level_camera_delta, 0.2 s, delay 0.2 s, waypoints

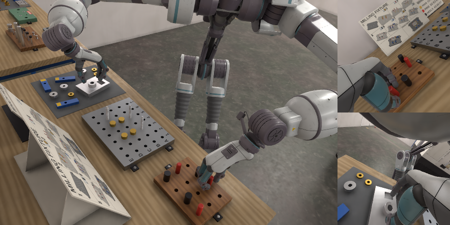R -267 687 1005, 1 100 1, 84 -2 54, 48, tips 21 24 153, 34 92 155, 9 92 154. L 222 709 517, -3 100 -2, 89 4 46, 23, tips 21 -37 153, 34 -80 154, 9 -79 154. Camera 755, 7 64 76, 99 -12 0

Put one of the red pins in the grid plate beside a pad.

R500500500500501500501t500500500i500500500m500499500 L500500500501501499489t500494500i500504500m500505500
